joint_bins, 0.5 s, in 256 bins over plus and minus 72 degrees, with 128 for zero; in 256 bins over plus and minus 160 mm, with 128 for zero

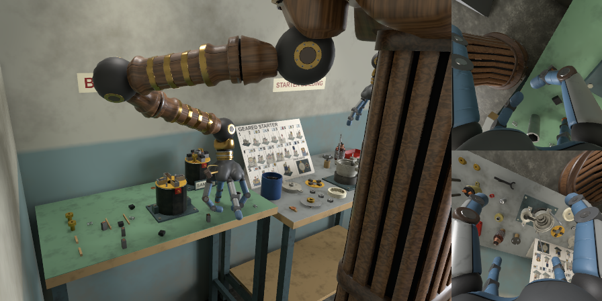R joints 107 67 -77 121 75 -112 -56, 390 -636 1060, 0 0 -100, 44 90 0, 195, tips 0 -110 179, 109 0 179, 0 109 179, -109 0 179. L joints 48 84 -126 127 77 -74 -29, 384 207 838, -26 10 -96, 36 93 0, 28, tips 0 24 163, 144 0 160, 0 -23 162, -145 0 158. Torso joints 388. Base. Camera -393 791 1373, 77 -56 -31, -58 -81 3

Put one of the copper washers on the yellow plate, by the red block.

128 128 128 128 128 128 128 255 128 128 128 128 128 128 128 128 128 128 128 128 132 130 127 129 128 129 124 37 128 128 128 128 128 128 128 128 128 127 128 127 127 128 128 128
